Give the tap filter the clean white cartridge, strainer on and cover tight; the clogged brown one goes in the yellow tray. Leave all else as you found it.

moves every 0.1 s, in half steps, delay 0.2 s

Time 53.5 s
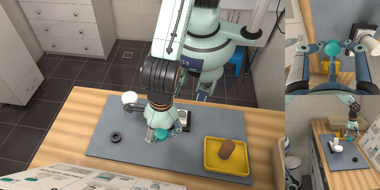C549 R505641333500600499562500578037t500474646i524513646m477513646e531529402

R512490597501506502500
R512500595501506502500
R508510572502504499500
R505516546502504499500i480490491
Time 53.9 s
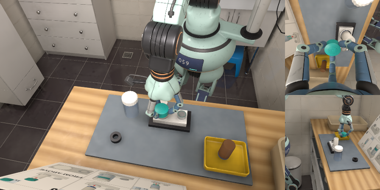C549 R507629349500600499565501576037t500474646i524513646m477513646e535517415

R501512523
hold
hold
hold
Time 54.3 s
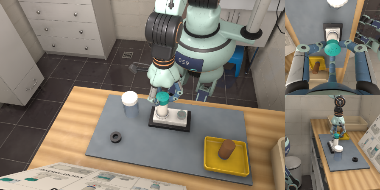C549 R508632361500600500567500574037t500474646i524513646m477513646e536513421

hold
R500504500
R499510498
R500512497
R500512497
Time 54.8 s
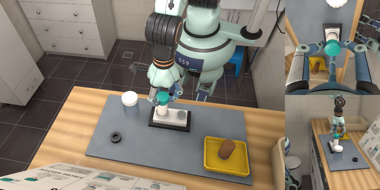C549 R508632361500600500567500574037t500474646i524513646m477513646e536513421

R500512500
R498510501
R500510500
R500512500
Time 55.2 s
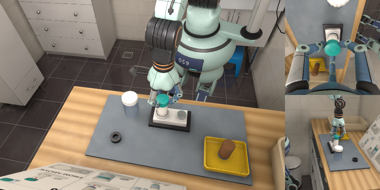C549 R508635360500600500567500574037t500474646i524513646m477513646e535514420

R500512500
R500510500
R500510500
R500508500
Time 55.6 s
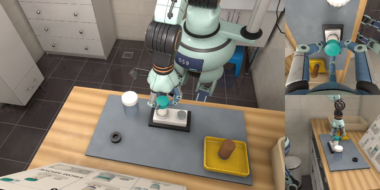C549 R508637360500600500567500574037t500474646i524513646m477513646e535515418

R500506500
hold
hold
R500502500t500511496i485492493m515492493
R500500500t500504499i495497498m505497498
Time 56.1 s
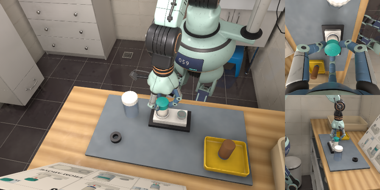C549 R508638360500600500567500574038t500473646i524514646m477513646e534516418

Rt500499500i501500500m499500500
Rt500497500i502501500m498501500
R500500500t500495500i504502500m496502500
R500496500t500482500i515509500m484509500
R498480501m484509500
R493464504500504500500t500489500m489507500
R469456510500510500500m496503500
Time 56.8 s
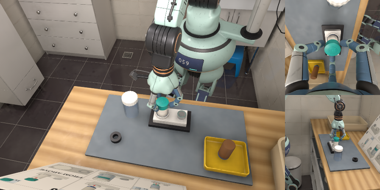C549 R508638360500600500567500574052t500465646i530517646m471516647e534515418

R448458516500516500500i501501500
R429478521500520500500
R419498525500522500500
R417506526500522500500
